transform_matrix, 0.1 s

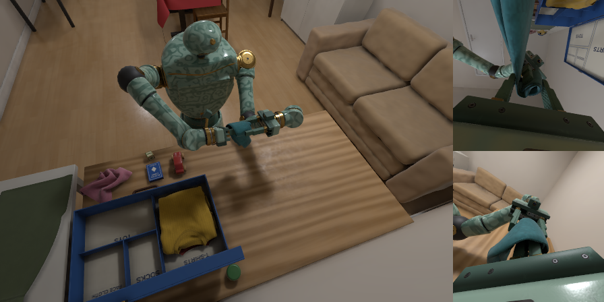R 605 58 1059, 0 100 -7, 70 5 71, 4. L 602 67 1062, 1 -100 -1, 99 1 17, 50. Base. Camera 1056 -176 1677, -51 19 -84, 30 95 4
right matrix: -0.714 0.700 0.001 0.605 0.047 0.046 0.998 0.058 0.699 0.712 -0.066 1.059; gripper: 0.004
left matrix: 0.167 0.986 0.009 0.602 0.013 0.007 -1.000 0.067 -0.986 0.167 -0.012 1.062; gripper: 0.050
base: 0.000 0.000 0.000

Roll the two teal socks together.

right matrix: -0.707 0.707 0.010 0.606 0.052 0.039 0.998 0.058 0.706 0.706 -0.065 1.058; gripper: 0.019
left matrix: 0.166 0.986 0.000 0.603 0.012 -0.002 -1.000 0.067 -0.986 0.166 -0.012 1.062; gripper: 0.046
